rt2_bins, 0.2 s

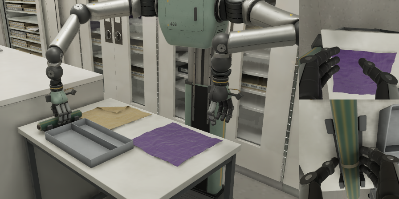R 539 -443 43, 0 0 -100, 16 99 0, 43, tips 0 -32 145, 23 29 147, 0 29 147, -23 29 147. L 328 279 137, 0 0 -100, 99 -17 0, 40, tips 0 30 145, 23 -28 147, 0 -28 147, -23 -28 147. Base. Camera 1450 782 662, -75 -56 -34, -59 80 -2

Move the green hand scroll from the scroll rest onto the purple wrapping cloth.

0 128 129 127 128 128 128 173 128 126 128 128 131 128 128 131 128 128 131 128 128 128 128 128 128 128 174 128 128 128 128 128 128 128 128 128 128 128 128 128 128 128
